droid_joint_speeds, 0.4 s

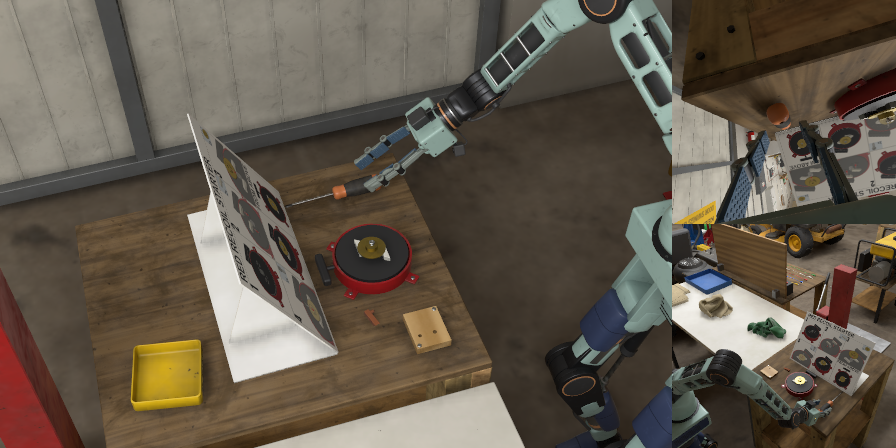R joints 72 47 16 106 92 37 -147, 513 -403 53, 84 2 -55, -2 100 0, 55. Torso joints 394. Base. Camera 886 922 1434, -14 -65 -75, -97 26 -4

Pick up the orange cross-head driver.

[0.23, 0.72, 0.07, -0.16, 0.42, 0.94, -0.91, 0.60, 0.002, 0.000, 0.000, 0.000]
